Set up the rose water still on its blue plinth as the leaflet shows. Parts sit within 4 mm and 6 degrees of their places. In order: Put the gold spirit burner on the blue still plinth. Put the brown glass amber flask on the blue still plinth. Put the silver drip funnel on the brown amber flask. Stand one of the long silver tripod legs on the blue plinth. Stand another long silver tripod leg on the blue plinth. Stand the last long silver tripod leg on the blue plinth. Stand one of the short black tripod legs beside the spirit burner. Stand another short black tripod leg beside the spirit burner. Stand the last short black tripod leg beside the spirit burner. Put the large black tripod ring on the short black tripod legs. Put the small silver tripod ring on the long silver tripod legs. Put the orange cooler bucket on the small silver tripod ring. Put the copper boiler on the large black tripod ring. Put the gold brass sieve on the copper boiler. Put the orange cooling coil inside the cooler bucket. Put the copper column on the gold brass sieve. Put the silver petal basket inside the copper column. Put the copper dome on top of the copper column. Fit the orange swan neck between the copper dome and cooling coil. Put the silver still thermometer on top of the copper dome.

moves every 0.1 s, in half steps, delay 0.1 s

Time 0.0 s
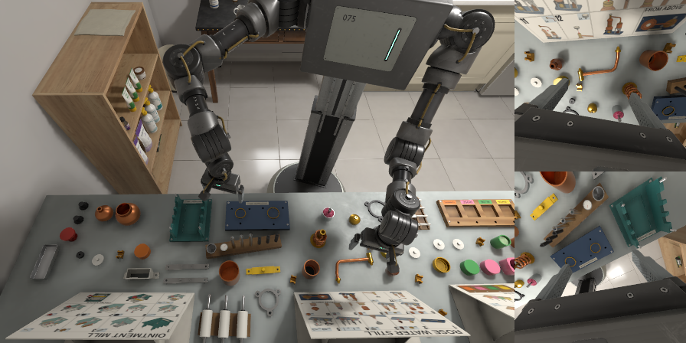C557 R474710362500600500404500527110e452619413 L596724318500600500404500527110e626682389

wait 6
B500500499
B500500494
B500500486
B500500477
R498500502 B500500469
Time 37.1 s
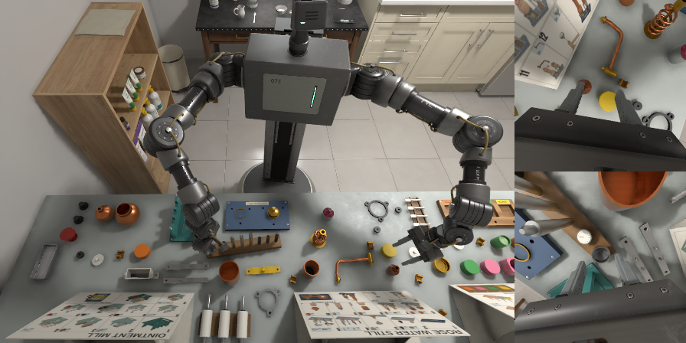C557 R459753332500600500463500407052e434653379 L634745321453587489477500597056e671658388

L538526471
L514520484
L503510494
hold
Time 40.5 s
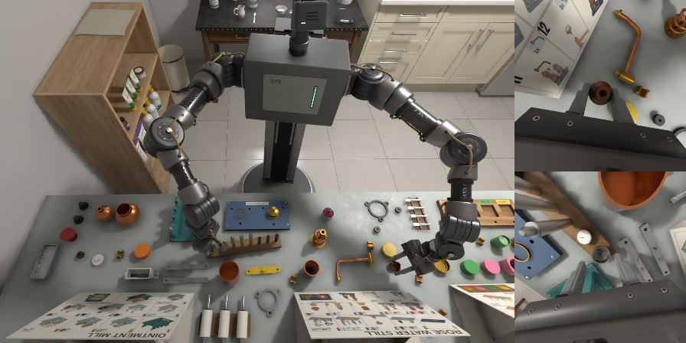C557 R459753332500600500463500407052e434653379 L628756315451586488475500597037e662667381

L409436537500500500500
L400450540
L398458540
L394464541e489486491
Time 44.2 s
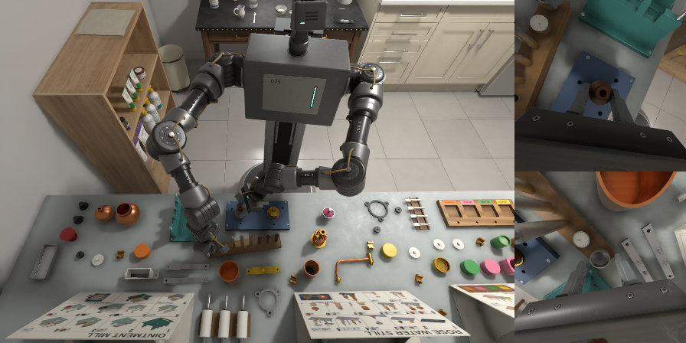C557 R459759331500600500463500407052e435656379 L485761371452587486472500596037e574678363

R502520500 L502504500
hold
hold
R500500500
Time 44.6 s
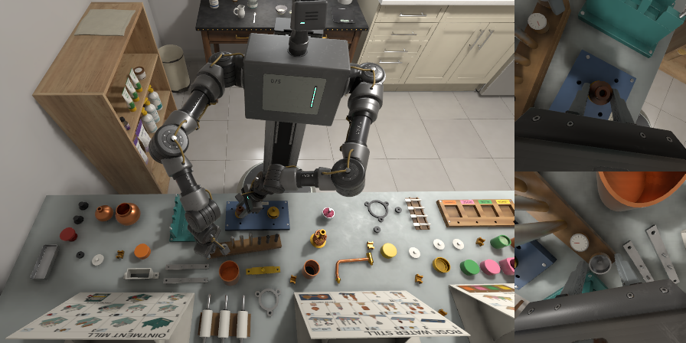C557 R459762331500600500463500407052e436660378 L485762371452587486472500596037e574680363

R500500500500500500460
R500500500500500500460
R500500500500500500460
R500500500500500500460
hold
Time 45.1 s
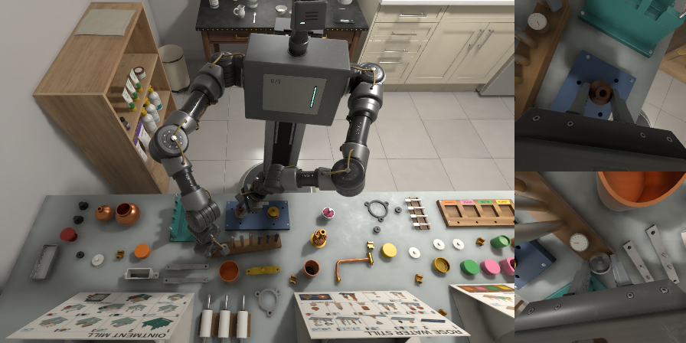C557 R459762331500600500463500407037e436660378 L485762371452587486472500596037e574680363

hold
hold
hold
L502500500498500498516
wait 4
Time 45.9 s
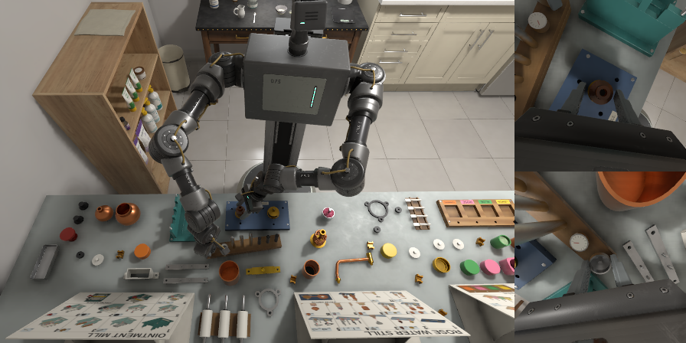C557 R459762331500600500463500407037e436660378 L485762371453587485472501596053e574679363

hold
R500492500 L500488500
R500476500 L500466500
R503458506 L504442500e499454492
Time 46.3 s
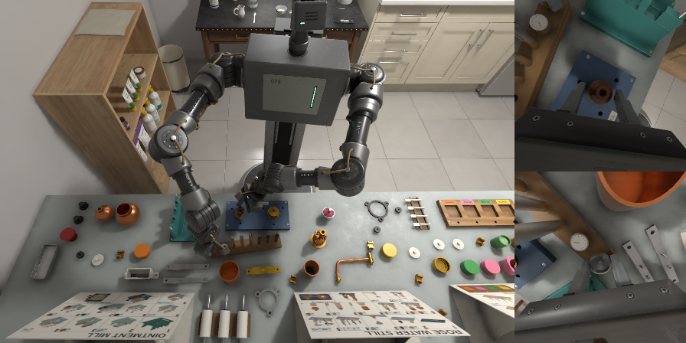C557 R459761331500600500463500407037e436659378 L485761371453587486472501596053e574679363

R510442515500502500500 L510422501502500498500e508438487
R524438537500504500500 L534426502502498496503e524440485
R543444562500506500500 L572448505503496494500e551452482
R556454582502506500500e480462514 L602474505503496492508e571464483
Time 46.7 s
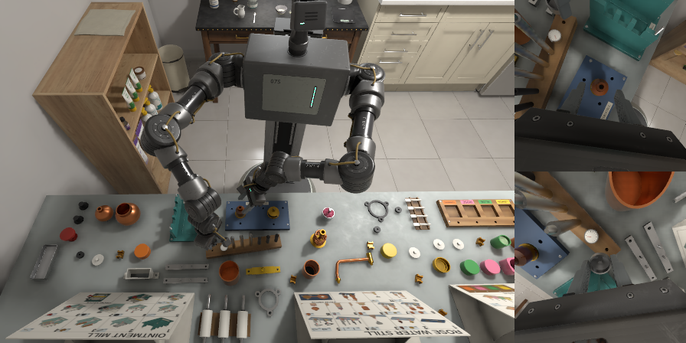C557 R462750336500600499461499408037e432652380 L490747371454588486471500596053e576668361

R561462590502508500500e487470510 L616488505505494489500
R565466593502508500500e493472507 L618496505506494487504
R563470595502506500500e502480502 L618504507506494487500
R559478592502506498500e512484498 L616506505506494487504
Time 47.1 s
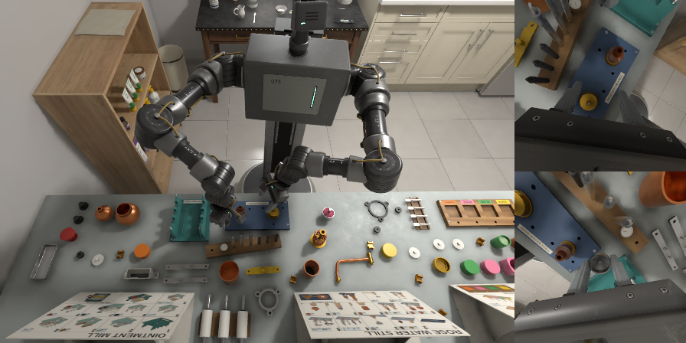C557 R475742355500600499456499410037e429645383 L513744372461591487467500595065e591661358

R556488584502508500500 L616506507505494489500
R544504564 L616508507505496491504
R528520538502504500500 L618508505505496491500
R512522516 L616508505505494489504
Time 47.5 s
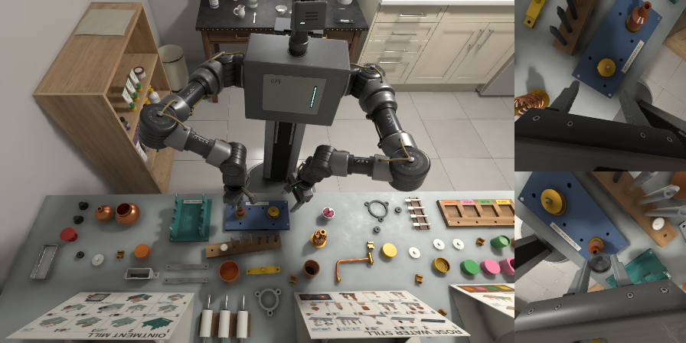C557 R485741370499600500453499412037e432643381 L537745374468594489464499593073e609659357

R503514506 L614508506505494489500
L612506506505496489504e594490524
L614506506503496488500e593490532
L616506507503496490504e596490536
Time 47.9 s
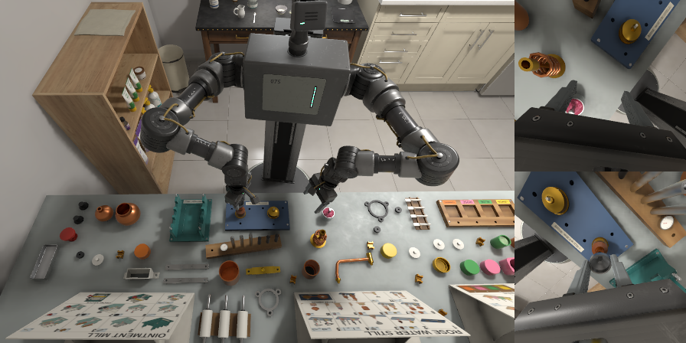C557 R486743371500600500452500412037e433646380 L561746374476597491460498592081e629658362

L616508509505494491500
L614506506505494491504
L612502504503496490500
L614506506503496488504
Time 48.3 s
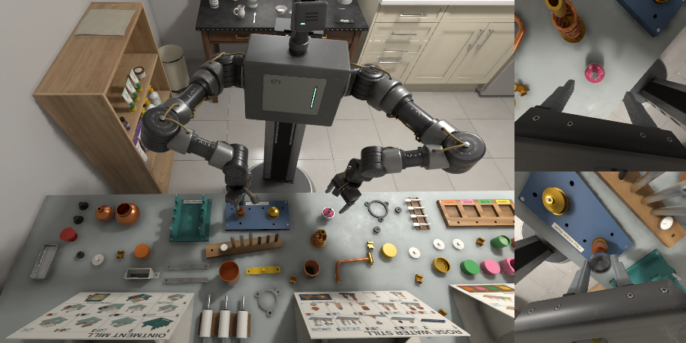C557 R486743371500600500452500412037e433646381 L585747376482598493457499590089e650657371

L614508508505494489500
L614510506505494489505e578496572
L614512504505494489500e569494573
L612518506506494487505
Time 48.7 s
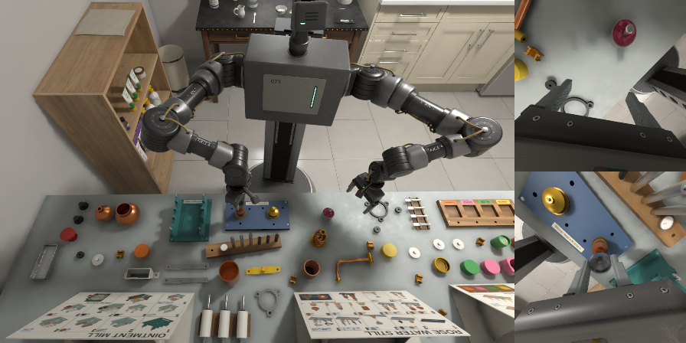C557 R486743371500600500452500412037e433646380 L608749377490599496453499588098e669657386

L610528508506494487500
L598538506503494488500
L582550504503496490500
L558552503
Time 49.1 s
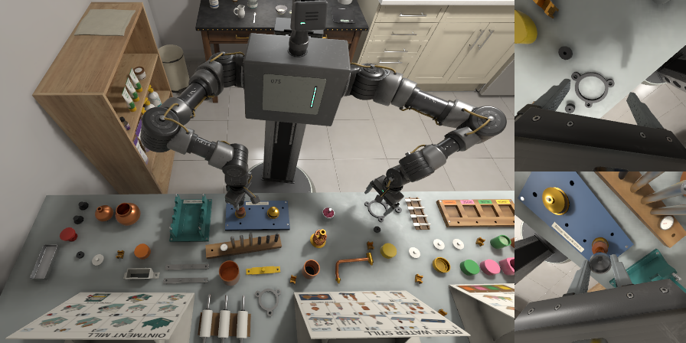C557 R486743371500600500452500412037e433646380 L630756379498600499450499586103e680659400

L530544502500498496500
L510528501
hold
L500502500
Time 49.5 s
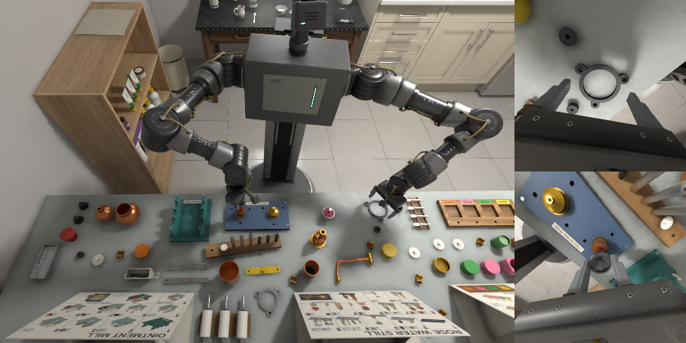C557 R486743371500600500452500412037e433646380 L636764379500600500449500586103e682663403

hold
L500500500
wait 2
R500508500500500498500
R500516500
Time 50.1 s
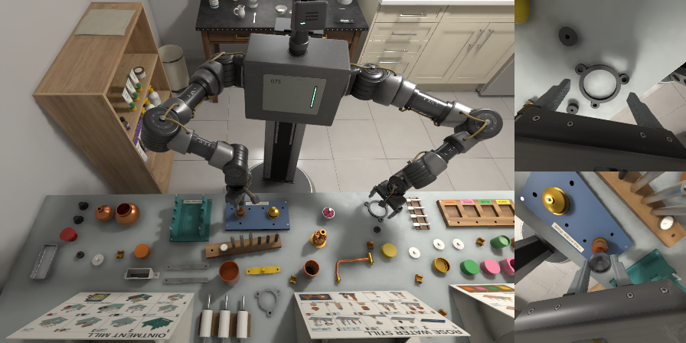C557 R486743371500600500452500412037e433646380 L636764379500600500449500586103e682663403

R500520502
R500520500
R500518500
R498516500
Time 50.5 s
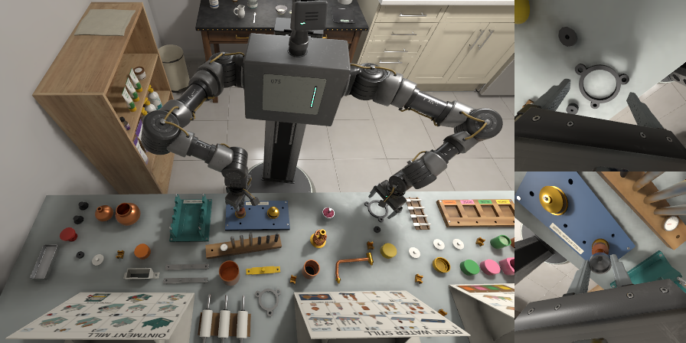C557 R486747371500600500452500412037e433649380 L636764379500600500449500586103e682663403

hold
hold
hold
R500500502500500500512
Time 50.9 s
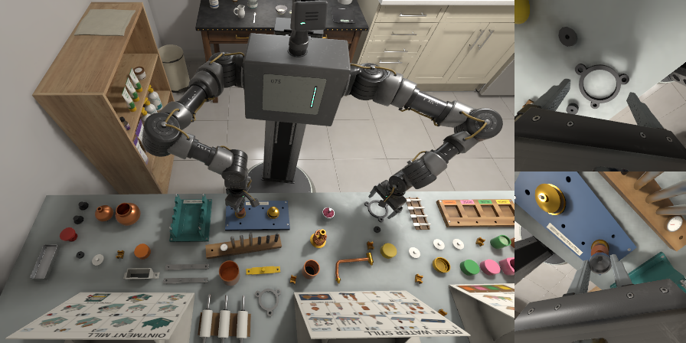C557 R486749371500600500452500412037e433650380 L636764379500600500449500586103e682663403

hold
R500500500
hold
R500490500
R500470500
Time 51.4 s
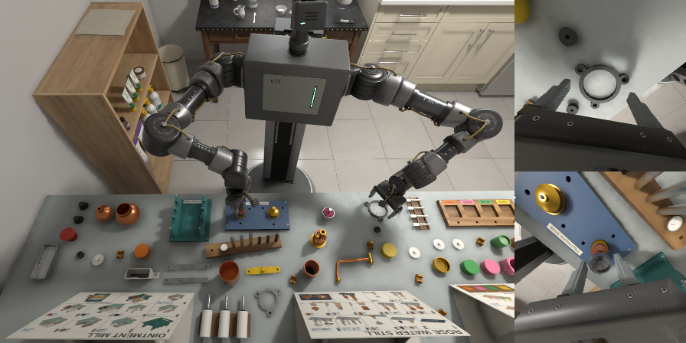C557 R486749371500600500452500412049e433650380 L636764379500600500449500586103e682663403

R506446487500502500496
R512430465500506500500
R521430442500508500490e524446499
R526446423500508500500e543460491
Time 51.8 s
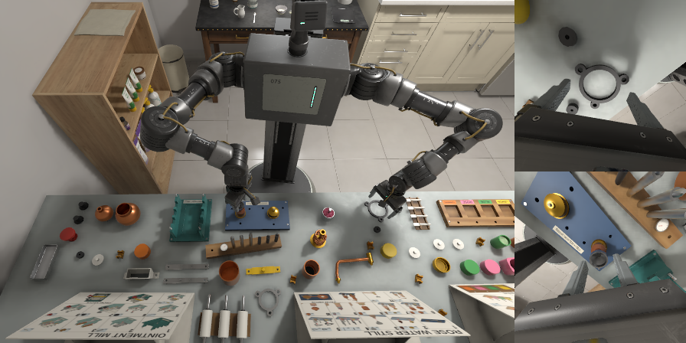C557 R487739368501600500450500413045e433644381 L636764379500600500449500586103e682663403

R532458409500508500494e554470487
R532464405500508500500
R532470409500508500495
R528484419498508500500
